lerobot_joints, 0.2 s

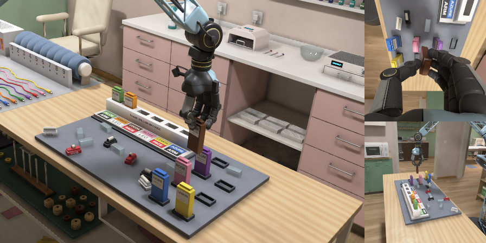R joints 17 43 16 92 -14 45 -19, 794 -74 1090, 4 1 -100, 92 39 4, 19, tips 0 -21 175, 30 13 176, 0 22 179, -30 17 177. Torso joints 679. Camera 172 -1129 1692, 43 79 -44, 89 -44 8
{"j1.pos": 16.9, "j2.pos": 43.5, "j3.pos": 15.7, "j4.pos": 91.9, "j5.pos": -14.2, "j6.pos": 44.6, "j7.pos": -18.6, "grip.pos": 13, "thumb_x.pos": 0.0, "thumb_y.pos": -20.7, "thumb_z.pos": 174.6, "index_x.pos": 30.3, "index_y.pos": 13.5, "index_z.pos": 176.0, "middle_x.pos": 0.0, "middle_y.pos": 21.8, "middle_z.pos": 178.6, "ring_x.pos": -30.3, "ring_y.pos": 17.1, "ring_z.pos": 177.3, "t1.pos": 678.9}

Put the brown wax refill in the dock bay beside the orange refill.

{"j1.pos": 12.8, "j2.pos": 42.3, "j3.pos": 15.9, "j4.pos": 92.6, "j5.pos": -13.6, "j6.pos": 44.9, "j7.pos": -14.1, "grip.pos": 3, "thumb_x.pos": 0.0, "thumb_y.pos": -9.8, "thumb_z.pos": 170.1, "index_x.pos": 30.3, "index_y.pos": 13.7, "index_z.pos": 175.9, "middle_x.pos": 0.0, "middle_y.pos": 8.8, "middle_z.pos": 174.5, "ring_x.pos": -30.3, "ring_y.pos": 12.6, "ring_z.pos": 175.4, "t1.pos": 678.7}
